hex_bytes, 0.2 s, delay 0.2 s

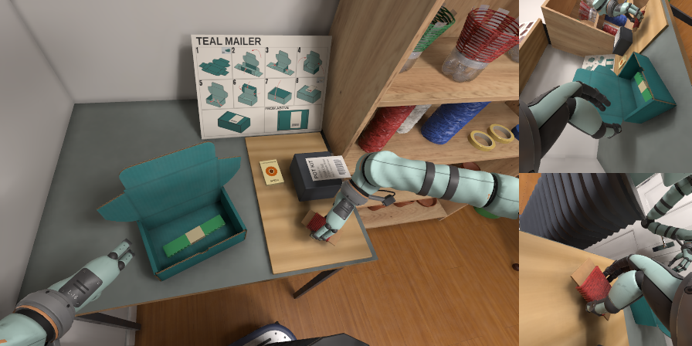R 227 599 255, -19 97 13, -58 0 -82, 49, tips 13 6 105, 18 67 105, 3 68 105. L -200 483 118, -17 88 45, -63 26 -73, 36, tips 12 -15 104, 18 -64 106, 3 -64 105. Base. Camera 654, 9 82 56, 99 -11 0

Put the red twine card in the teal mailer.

7F57FE7C28008008009418008008008008008008008008008008008008008008008C7800800800800800800800800800800800800
